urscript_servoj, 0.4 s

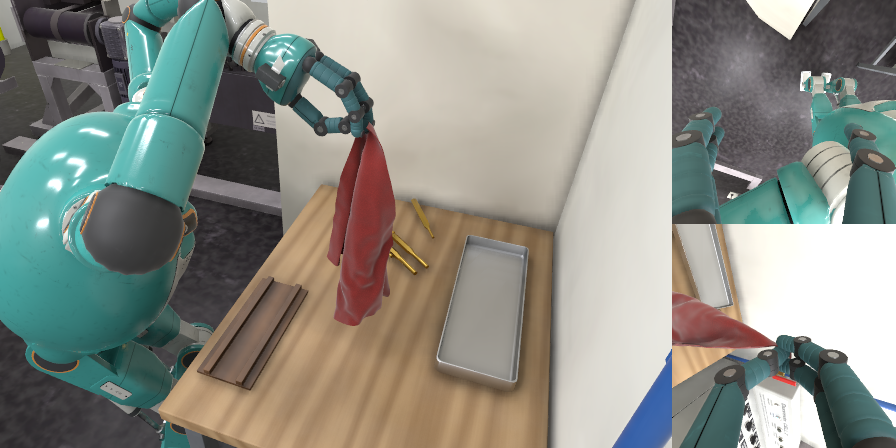R joints 165 88 -80 118 -104 115 -104, 453 -323 1307, 76 -45 -46, 41 -23 89, 0, tips 0 -3 144, 12 0 146, -12 -6 143. L joints 104 128 -28 134 -30 113 -38, 197 328 1099, -11 -1 -99, 0 -100 1, 126, tips 0 75 145, 12 -74 147, -12 -74 147. Torso joints 384. Base. Camera 340 -891 1583, 12 79 -60, 99 -14 1
servoj([2.8858, 1.5308, -1.3877, 2.0606, -1.8110, 2.0139, -1.8119]) # right
rq_move(255) # right
set_thumb([0.000, -0.003, 0.144]) # right
set_index([0.012, 0.000, 0.146]) # right
set_middle([-0.012, -0.006, 0.143]) # right
servoj([1.8100, 2.2364, -0.4953, 2.3311, -0.5260, 1.9668, -0.6712]) # left
rq_move(0) # left
set_thumb([0.000, 0.075, 0.145]) # left
set_index([0.012, -0.074, 0.147]) # left
set_middle([-0.012, -0.074, 0.147]) # left
set_torso([0.384])
set_base([0.000, 0.000, 0.0000])

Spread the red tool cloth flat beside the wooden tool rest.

servoj([2.7653, 1.5771, -1.3306, 2.1506, -1.7726, 2.0005, -1.7348]) # right
set_thumb([0.000, 0.019, 0.130]) # right
set_index([0.012, -0.018, 0.136]) # right
set_middle([-0.012, -0.016, 0.136]) # right
servoj([1.8107, 2.2356, -0.4891, 2.3275, -0.5224, 1.9713, -0.6687]) # left
set_torso([0.383])
